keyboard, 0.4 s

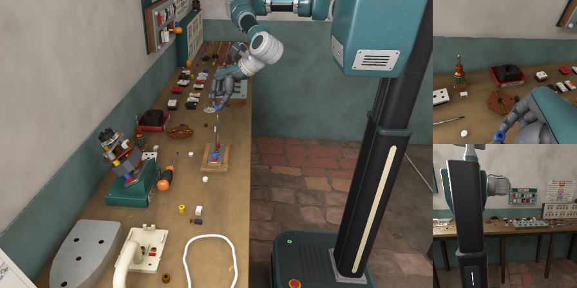R 4 405 924, -27 93 -25, -68 0 73, 2, tips 16 34 124, 16 58 125, 6 45 62, -10 43 56, -22 42 51. Base. Camera 1375, 0 51 86, 100 0 0

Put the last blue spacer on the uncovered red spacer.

> d1 f8 s4 q1 x2
